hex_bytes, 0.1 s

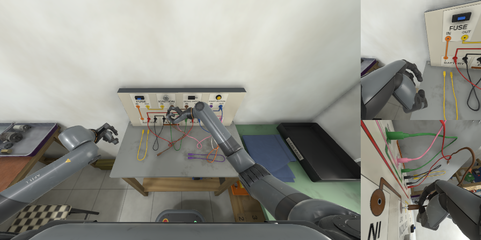R -78 499 507, -83 -14 54, -43 78 -46, 0, tips 16 38 108, 24 52 109, 6 44 66, -13 42 58. L -330 532 342, 36 92 13, 57 -11 -81, 10, tips 17 -28 108, 26 -65 109, 6 -44 75, -13 -40 67. Base. Head 0 49. Camera 699, 0 75 66, 100 0 0

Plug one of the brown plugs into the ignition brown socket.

8097FF7EE800800800FFF800800800800800800800800800800800800800800800800800800E4C800800800800800800800800800800800800800800800800800
